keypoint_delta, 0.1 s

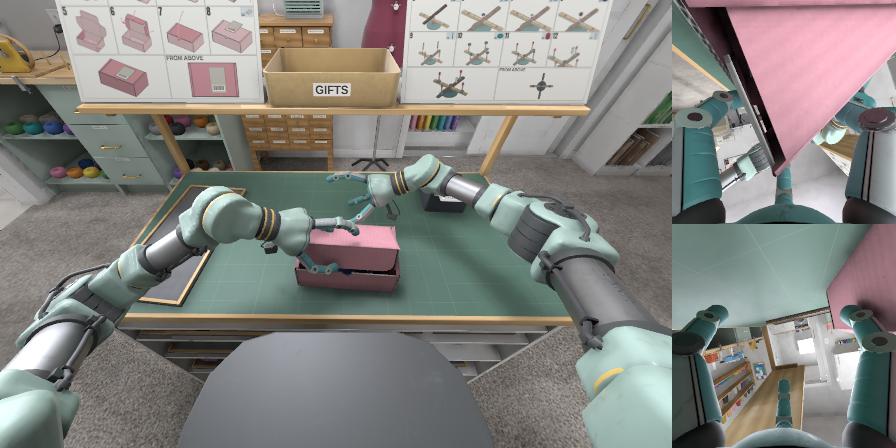R 19 469 536, -88 47 9, -40 -62 -68, 134, tips 0 -75 147, 65 38 147, -64 37 147. L 4 419 348, 79 57 23, -39 19 90, 89, tips 0 52 147, 47 -26 147, -44 -25 147. Base. Head 0 46. Camera 544, 0 72 69, 100 0 0

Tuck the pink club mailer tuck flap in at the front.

R500500500498498497502503504t500500500i500500500m500500500 L504508490492495517502506509t500501500i498503500m500500500 B500500500
